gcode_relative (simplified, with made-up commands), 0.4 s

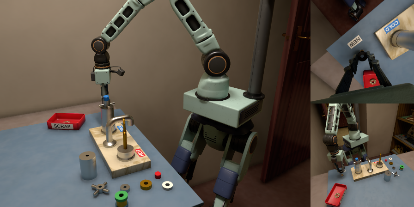R 341 -353 91, 0 1 -100, 66 75 1, 32. Base. Camera 992 601 581, -66 -65 -39, -70 71 0

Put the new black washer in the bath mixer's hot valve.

G91 G1 X12.2 Y24.9 Z87.1 A0.0 B-0.1 C6.8 S1.4
